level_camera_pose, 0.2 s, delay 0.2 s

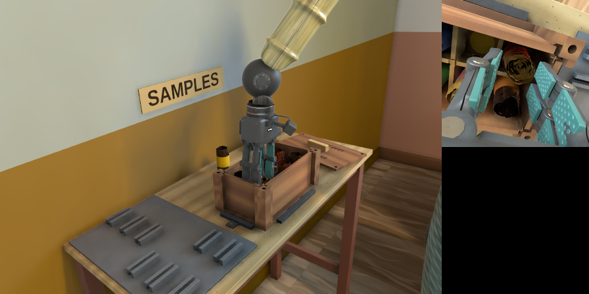R 67 398 741, -6 100 -7, -65 -9 -76, 43. Camera 507, -2 40 92, 100 6 0
R517600435494600493435491424043

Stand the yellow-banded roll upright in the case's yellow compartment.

R515590443495600494435492424043
